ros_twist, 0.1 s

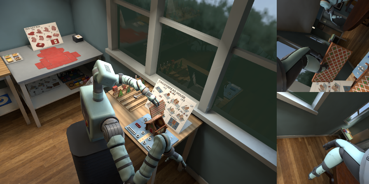R 307 -517 278, 0 0 -100, 70 -71 0, 81, tips 13 -10 103, 18 89 104, 3 90 105. L 437 -58 289, 42 -39 -82, -19 84 -50, 3, tips 12 -34 105, 18 -49 106, 3 -49 107. Base. Camera -182 -951 1297, 35 68 -64, 91 -42 5

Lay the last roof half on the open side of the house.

right_twist: {linear: {x: 0.000, y: 0.000, z: 0.000}, angular: {x: 0.00, y: 0.00, z: 0.00}}
right_gripper: {position: 0.081}
right_thumb: {thumb_x: 0.000, thumb_y: 0.000, thumb_z: 0.000}
right_index: {index_x: 0.000, index_y: 0.000, index_z: 0.000}
right_middle: {middle_x: 0.000, middle_y: 0.000, middle_z: 0.000}
left_twist: {linear: {x: 0.038, y: -0.147, z: -0.176}, angular: {x: -0.17, y: -0.03, z: -0.02}}
left_gripper: {position: 0.000}
left_thumb: {thumb_x: 0.000, thumb_y: 0.000, thumb_z: 0.000}
left_index: {index_x: 0.000, index_y: 0.000, index_z: 0.000}
left_middle: {middle_x: 0.000, middle_y: 0.000, middle_z: 0.000}
cmd_vel: {linear: {x: 0.000, y: 0.000}, angular: {z: 0.00}}
